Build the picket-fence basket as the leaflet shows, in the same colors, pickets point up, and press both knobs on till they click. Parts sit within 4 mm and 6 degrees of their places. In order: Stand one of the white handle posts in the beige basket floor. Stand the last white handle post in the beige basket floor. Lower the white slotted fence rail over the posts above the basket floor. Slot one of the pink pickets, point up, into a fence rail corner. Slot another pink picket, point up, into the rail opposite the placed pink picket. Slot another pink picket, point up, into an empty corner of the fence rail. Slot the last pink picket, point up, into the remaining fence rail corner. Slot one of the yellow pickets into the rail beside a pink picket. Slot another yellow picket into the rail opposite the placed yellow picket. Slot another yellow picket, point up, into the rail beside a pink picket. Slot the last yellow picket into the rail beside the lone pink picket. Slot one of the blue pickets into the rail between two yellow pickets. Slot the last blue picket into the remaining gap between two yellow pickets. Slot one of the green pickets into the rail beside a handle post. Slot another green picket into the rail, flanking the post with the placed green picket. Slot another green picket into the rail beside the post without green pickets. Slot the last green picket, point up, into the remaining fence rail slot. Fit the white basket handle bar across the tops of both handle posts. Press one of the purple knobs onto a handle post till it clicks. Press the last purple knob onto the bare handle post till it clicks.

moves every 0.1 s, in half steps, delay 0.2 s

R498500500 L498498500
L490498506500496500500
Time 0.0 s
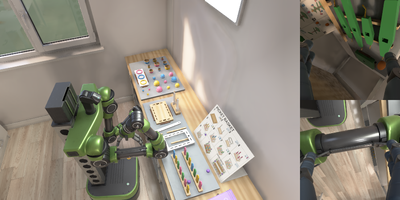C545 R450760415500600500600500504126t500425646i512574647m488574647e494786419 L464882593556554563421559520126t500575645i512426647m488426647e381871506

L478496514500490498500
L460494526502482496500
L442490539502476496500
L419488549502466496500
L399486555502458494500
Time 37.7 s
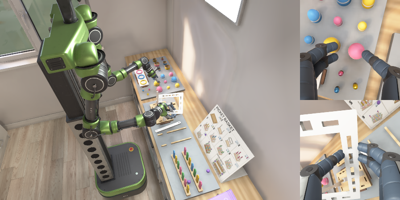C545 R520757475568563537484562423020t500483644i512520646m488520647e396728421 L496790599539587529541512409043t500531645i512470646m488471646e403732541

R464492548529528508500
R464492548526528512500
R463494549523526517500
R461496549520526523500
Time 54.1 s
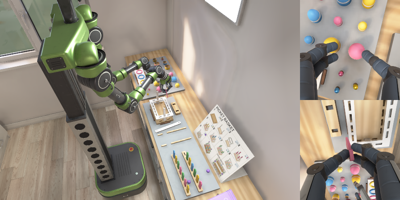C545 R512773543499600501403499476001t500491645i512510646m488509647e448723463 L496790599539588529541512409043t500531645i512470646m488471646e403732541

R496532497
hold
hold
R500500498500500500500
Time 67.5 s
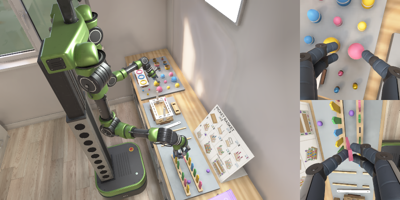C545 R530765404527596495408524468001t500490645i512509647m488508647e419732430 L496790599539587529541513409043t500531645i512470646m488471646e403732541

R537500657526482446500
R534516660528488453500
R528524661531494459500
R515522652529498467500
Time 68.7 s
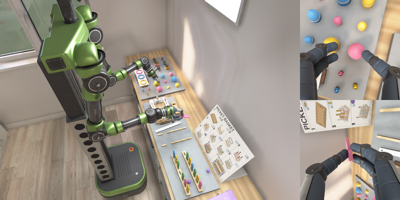C545 R533765473571566525437575482001t500490645i512509647m488508647e405730419 L496790599539587529541513409043t500531645i512470646m488471646e403732541

R387484601508504530500
R384486606504502538500
R388488617501500545500
R394492627497498553500
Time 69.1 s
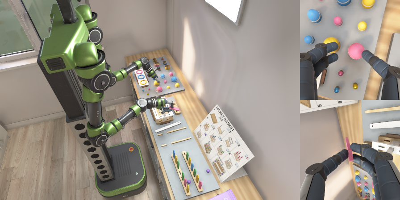C545 R515763490563573527427568489001t500490645i512509647m488508647e408729410 L496790599539587529541512409043t500531645i512470646m488471646e403732541

R402498637490496557500
R411504643483492562500
R421516645474490564500
R430530641464488566500
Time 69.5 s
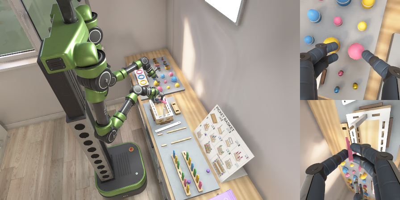C545 R498763511539589525411543487001t500490645i512509647m488508647e419732416 L496790599539587529541513409043t500531645i512470646m488471646e404732541

R442548619459490561500
R457562587456492554500
R473566550463494539500
R488560520
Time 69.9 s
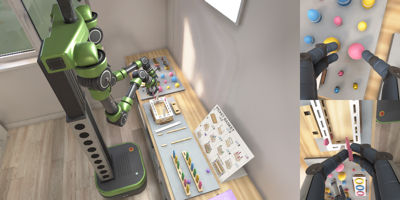C545 R485769533504600507403505476001t500490645i512509647m488508647e432731444 L496790599539587529541512409043t500531645i512470646m488471646e403732541

R496544501
R497524493500500502500
hold
hold
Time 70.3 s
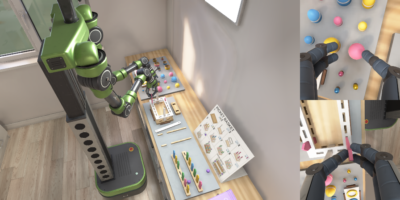C545 R482779537490599493404488475001t500490645i512509647m488508647e438727457 L496790599539587529541512409043t500531645i512470646m488471646e403732540

R500500500
hold
hold
R500500500500496500500
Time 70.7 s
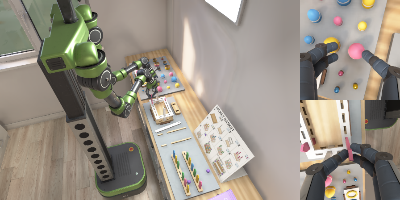C545 R482780537490599493404488475001t500490645i512509647m488508647e438727457 L496790599539587529541512409043t500531645i512470646m488471646e403732541

R500504502500494500500
R497506504
R498510502
R498518500
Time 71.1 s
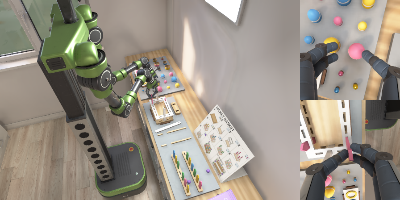C545 R483780538490599493404488473001t500490645i512509647m488508647e438727457 L496790599539587529541512409043t500531645i512470646m488471646e403732541

R498528498
R498544498
R498556498
R498560498
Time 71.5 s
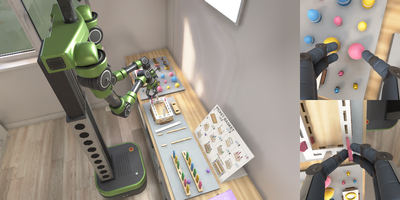C545 R482784538490599493405488472001t500490645i512509647m488508647e438727457 L496790599539587529541512409043t500531645i512470646m488471646e403732541

R498554498
R498542498
R498530498
R498524498
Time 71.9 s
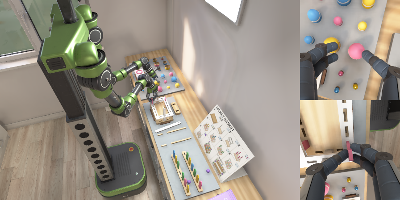C545 R482794538490599493405488472001t500490645i512509647m488508647e438727458 L496790599539587529541512409043t500531645i512470646m488471646e403732541

R498522498
R498516498
hold
hold
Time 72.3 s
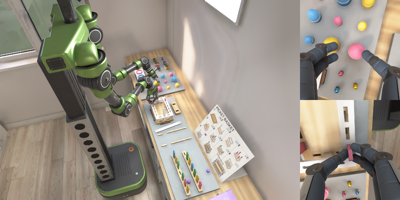C545 R482798538490599493405488472001t500490645i512509647m488508647e438727458 L496790599539587529541512409043t500531645i512470646m488471646e403732541

hold
hold
hold
R499498496
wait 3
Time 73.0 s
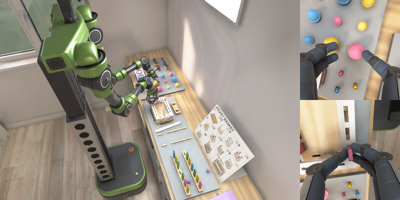C545 R482799538490599493405488472001t500490645i512509647m488508647e438727458 L496790599539587529541512409043t500531645i512470646m488471646e403732541

Rt500507497i500494497m500493497
R498500498t500502499i500498499m500498499
R498502498t500499500i500501500m500501500
R498498498t500498500i500502500m500502500
R498474498t500497500i500503500m500503500
R501446496500500498500t500496500i500504500m500504500
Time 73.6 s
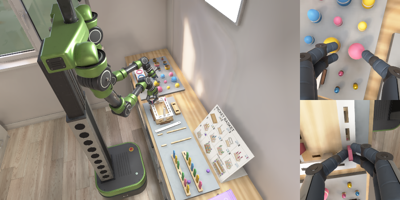C545 R482799538490599493405488472004t500489645i512510647m488509647e438727458 L496790599539587529541512409043t500531645i512470646m488471646e403732541

R502420490506500493500t500492500i500508500m500509500
R506408481513500486500t500494500
R516404462528500473500
R529404439539502459500
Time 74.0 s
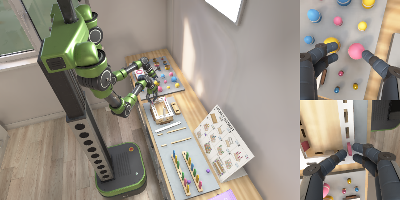C545 R483790537492600495404491472015t500483645i512515647m488515647e437728454 L496790599539587529541512409043t500531645i512470646m488471646e403732541

R548412408542506447500t500499500
R563422384539508441500
R574440368531508439500
R582456362523508439500
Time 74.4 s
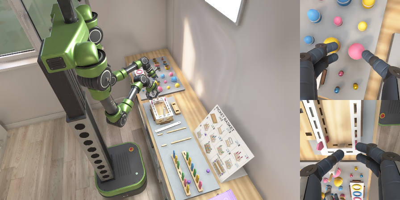C545 R489775528515598515405518475021t500480645i512519647m488519647e428733433 L496790599539587529541512409043t500531645i512470646m488471646e403732541

R584468360514506444500
R586476361507504446500
R588482361500504451500
R590486362495502454500
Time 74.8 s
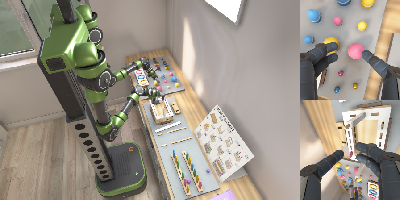C545 R502767508543586525414548483022t500480645i512519647m488519647e419732416 L496790599539587529541512409043t500531645i512470646m488471646e403732541

R590494363490502461500
R589500365487502467500
R585508369483502476500
R580512374479502481500
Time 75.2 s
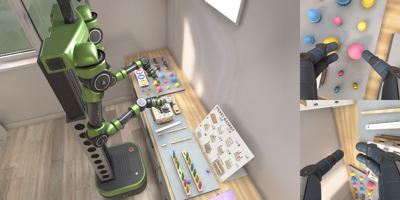C545 R518764485565572524429569483022t500480645i512519647m488519647e406729410 L496790599539587529541512409043t500531645i512470646m488471646e403732541

R567516373477502491500
R556518371476502499500
R539518371476502505500
R526520375477502512500
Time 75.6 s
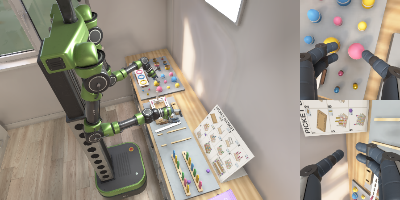C545 R532766464573566516438575476022t500480645i512519647m488519647e401729418 L496790599539587529541512409043t500531645i512470646m488471646e404732541

R515522379478502516500
R510524365477504522500
R503528347473508529500
R496530332473510539500
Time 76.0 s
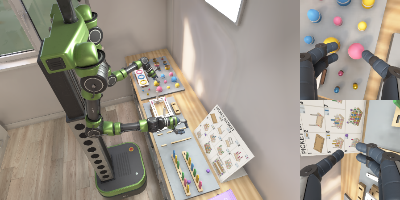C545 R538769440569572506433566466022t500480645i512519647m488519647e403730428 L496790599539587529541512409043t500531645i512470646m488471646e403732541

R487530326474514548500
R482532325476518554500
R481532326478520557500
R483538329481524561500
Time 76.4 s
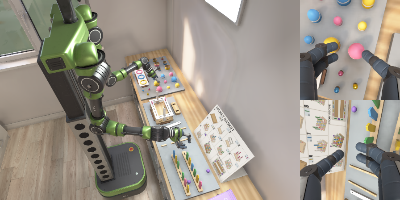C545 R537775412551585491419545461022t500480645i512519647m488519647e412732432 L496790599539587529541512409043t500531645i512470646m488471646e403732541

R485546336486524565500
R488560363491522562500
R493572394497518554500
R497572438500512539500
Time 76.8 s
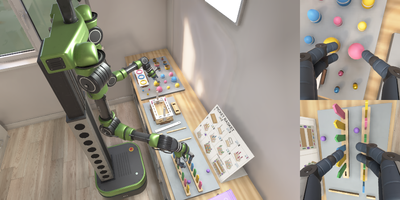C545 R534781387522595479406514468022t500480645i512519647m488519647e426733428 L496790599539587529541512409043t500531645i512470646m488471646e403732541

R498564471
R497542493
hold
hold
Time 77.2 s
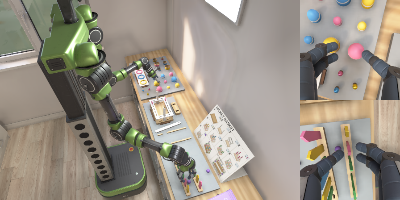C545 R532793373495597477403489477022t500480645i512519647m488519647e441731420 L496790599539587529541513409043t500531645i512470646m488471646e403732541

R500500502
hold
hold
hold
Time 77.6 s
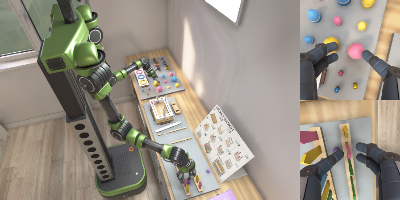C545 R532796373494597477403489477022t500480645i512519647m488519647e441731420 L496790599539587529541512409043t500531645i512470646m488471646e403732541

hold
R498498502
R497498504
hold
hold
